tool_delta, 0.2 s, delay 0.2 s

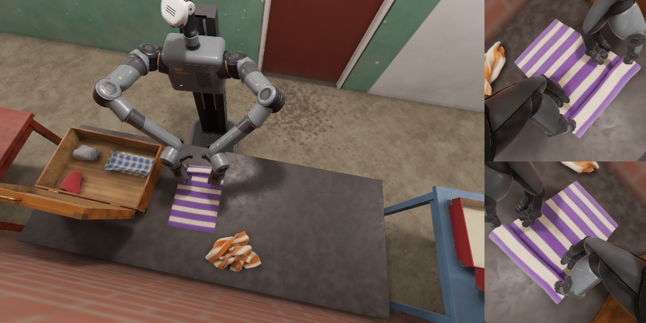R -263 1163 433, 7 85 52, 9 51 -85, 36, tips 17 20 123, 26 73 125, 6 73 124, -15 74 121. L -111 1160 414, 7 85 51, 35 -50 79, 36, tips 17 -21 123, 26 -73 125, 6 -73 124, -15 -73 121. Base. Camera 1999, 2 92 39, 100 -3 0

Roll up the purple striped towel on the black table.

R503479504472494500499t500500500i500501500m500500500r500500500 L503520505527493500499t500500500i500499500r500500500 B500500500
